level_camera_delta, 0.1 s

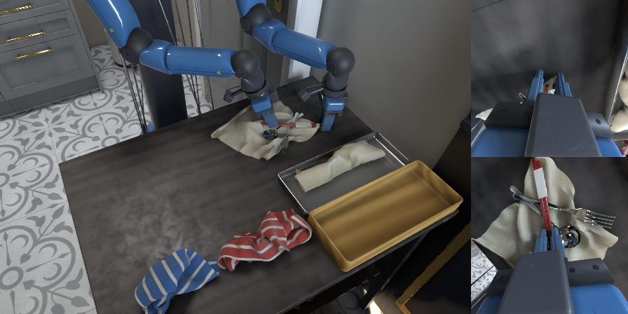R 106 756 792, 38 92 2, 6 0 -100, 10. L 269 777 806, 0 100 2, 6 2 -100, 26. Base. Camera 790, 0 76 65, 100 1 0

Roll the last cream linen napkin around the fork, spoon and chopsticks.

R497501499500500500497 L500507501501500500501 B500500500
